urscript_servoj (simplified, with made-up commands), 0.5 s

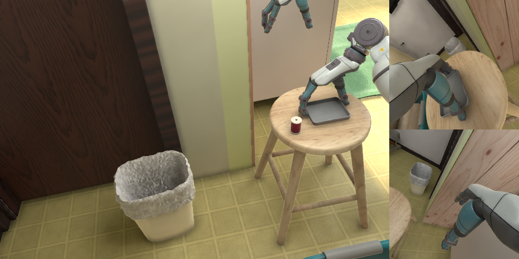R joints 47 52 -16 138 32 -88 44, 596 -266 662, 0 0 -100, 100 0 0, 119, tips 21 -14 152, 30 130 154, 6 130 155. L joints 44 12 -54 125 -31 -109 53, 497 -19 502, -2 18 -98, -97 -25 -3, 119, tips 20 13 152, 30 -129 154, 6 -128 155. Torso joints 214. Camera 731 880 1281, 16 -71 -69, -99 -9 -14
right: servoj([0.8241, 0.9003, -0.2731, 2.4105, 0.5569, -1.5371, 0.7680])
right: rq_move(0)
right: set_thumb([0.021, -0.014, 0.152])
right: set_index([0.030, 0.130, 0.154])
right: set_middle([0.006, 0.130, 0.155])
left: servoj([0.7621, 0.2044, -0.9383, 2.1842, -0.5351, -1.8994, 0.9238])
left: rq_move(0)
left: set_thumb([0.020, 0.013, 0.152])
left: set_index([0.030, -0.129, 0.154])
left: set_middle([0.006, -0.128, 0.155])
set_torso([0.214])

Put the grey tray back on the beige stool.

left: servoj([0.7908, 0.1916, -0.9415, 2.2266, -0.5348, -1.9612, 0.8903])
left: set_thumb([0.020, 0.023, 0.147])
left: set_index([0.030, -0.141, 0.147])
left: set_middle([0.006, -0.138, 0.150])
